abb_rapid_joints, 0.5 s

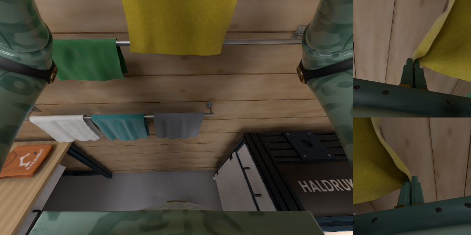R joints 97 15 -43 128 75 -153 24, 417 -97 1627, 99 1 15, -15 0 99, 2. L joints 97 15 -43 128 75 -154 24, 418 105 1627, 99 0 14, 14 0 -99, 2. Torso joints 500. Base. Head 0 49. Camera 102 3 1535, 66 0 -75, 0 -100 0
T_ROB_R: MoveAbsJ [96.9,15.2,-43.3,128.4,74.7,-153.1,23.7], vmax, fine, tool0;
T_ROB_R: g_MoveTo 1.8;
T_ROB_L: MoveAbsJ [96.8,15.0,-43.1,128.1,75.1,-154.4,24.1], vmax, fine, tool0;
T_ROB_L: g_MoveTo 1.8;
Set_torso [499.7];
Set_base [0.0,0.0,0.0];
Set_head [0.0,48.7];

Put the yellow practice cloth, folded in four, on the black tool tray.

T_ROB_R: MoveAbsJ [97.0,15.0,-43.5,128.2,74.6,-153.1,23.7], vmax, fine, tool0;
T_ROB_R: g_MoveTo 4.1;
T_ROB_L: MoveAbsJ [96.7,15.2,-43.0,128.2,75.1,-154.3,24.0], vmax, fine, tool0;
T_ROB_L: g_MoveTo 3.6;
Set_base [1.8,-6.2,-9.4];
Set_head [0.1,48.7];
